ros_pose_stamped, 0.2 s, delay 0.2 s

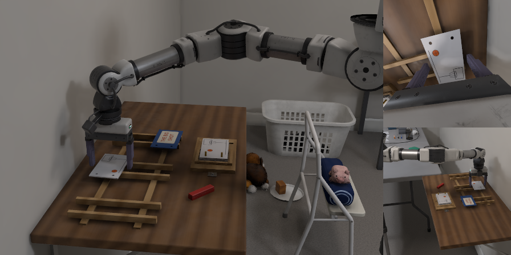R 819 256 32, 0 0 -100, 95 31 0, 91. Base. Camera 134 1143 604, 41 -82 -39, -89 -46 1
pose: {position: {x: 0.8187, y: 0.2557, z: 0.0319}, orientation: {x: -0.586, y: -0.810, z: -0.001, w: 0.003}}
gripper: {position: 0.0914}
base: {forward: 0.0000, left: 0.0000, turn_left: 0.000}

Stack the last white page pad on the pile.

pose: {position: {x: 0.8183, y: 0.2554, z: 0.0310}, orientation: {x: -0.586, y: -0.810, z: -0.001, w: 0.003}}
gripper: {position: 0.0724}
